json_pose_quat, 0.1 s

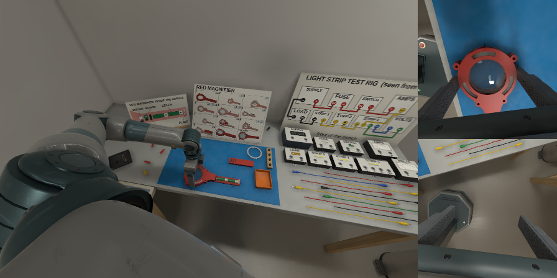R 449 -426 430, 0 0 -100, 0 -100 0, 128. L 405 311 27, 0 0 -100, 92 39 0, 114. Base. Head 33 50. Camera 119 42 756, 54 35 -77, 55 -84 0
{"right": {"position": [0.449, -0.426, 0.430], "rotation": [0.001, -1.000, 0.000, 0.001], "gripper": 0.128}, "left": {"position": [0.405, 0.311, 0.027], "rotation": [0.000, 0.552, 0.834, -0.002], "gripper": 0.114}, "base": [0.000, 0.000, 0.000], "head": [0.580, 0.872]}

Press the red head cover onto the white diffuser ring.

{"left": {"position": [0.405, 0.312, 0.023], "rotation": [0.000, 0.552, 0.834, -0.001], "gripper": 0.104}, "head": [0.578, 0.872]}
